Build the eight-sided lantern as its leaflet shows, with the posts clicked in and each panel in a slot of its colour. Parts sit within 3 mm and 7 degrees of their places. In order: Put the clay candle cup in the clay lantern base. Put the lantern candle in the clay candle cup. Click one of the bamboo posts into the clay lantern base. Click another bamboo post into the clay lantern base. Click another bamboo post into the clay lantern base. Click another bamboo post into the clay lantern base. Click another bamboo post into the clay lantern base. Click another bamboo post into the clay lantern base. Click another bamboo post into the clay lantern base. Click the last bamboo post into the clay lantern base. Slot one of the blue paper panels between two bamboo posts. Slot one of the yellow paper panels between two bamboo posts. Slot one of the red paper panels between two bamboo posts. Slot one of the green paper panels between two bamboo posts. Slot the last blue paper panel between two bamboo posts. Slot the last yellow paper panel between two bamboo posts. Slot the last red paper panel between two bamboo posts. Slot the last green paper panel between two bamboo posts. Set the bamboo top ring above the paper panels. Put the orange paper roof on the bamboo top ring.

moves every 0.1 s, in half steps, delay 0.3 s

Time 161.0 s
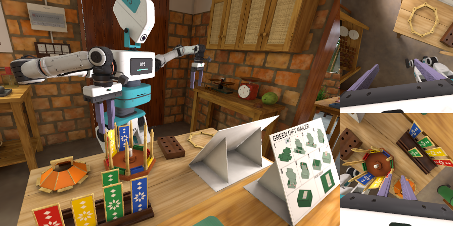C520 R446576394499600501457501410033e375525407 L553562568500600500447500415128e520501635

R517516456499462498500
R516518459499462498500
R516520459497464499500
R516520459498464501500
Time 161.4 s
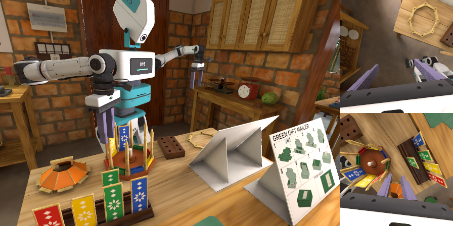C520 R450581384499600501484501401033e380526405 L553562568500600500447500415128e520500635

R516520459500464500500
R515518457500464500500
R516518459497464499500
R514516466497470499500
